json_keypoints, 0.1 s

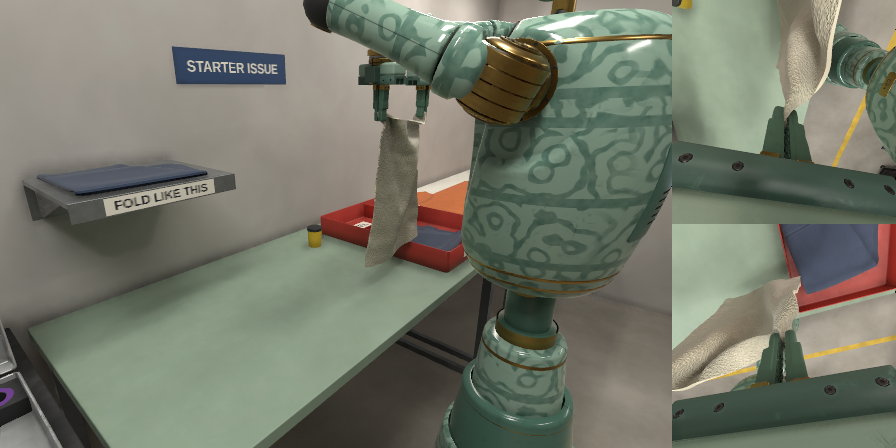R 406 -189 488, 1 1 -100, -4 -100 -1, 5. L 400 22 489, 0 0 -100, -100 6 0, 3. Base. Camera -193 850 554, 63 -70 -32, -75 -67 -1
{"right": {"points": [405.5, -189.5, 607.6, 406.9, -176.2, 487.7, 406.0, -201.6, 487.6]}, "left": {"points": [399.8, 21.4, 609.2, 388.4, 22.6, 489.2, 411.2, 21.1, 489.2]}, "base": [0.0, 0.0, 0.000]}

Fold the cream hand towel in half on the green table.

{"right": {"points": [405.4, -189.4, 607.9, 406.8, -175.4, 488.0, 405.8, -202.3, 487.9]}, "left": {"points": [399.8, 21.6, 609.4, 389.4, 22.8, 489.4, 410.1, 21.4, 489.4]}}
